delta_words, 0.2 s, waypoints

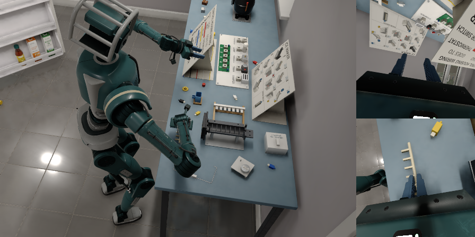R 100 1353 1084, 8 85 52, 99 -1 -13, 6. L 186 1102 1385, 89 41 21, -23 0 97, 44. Base. Camera 1371, 5 76 64, 100 -6 0

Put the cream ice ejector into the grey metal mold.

R up 21 close 6
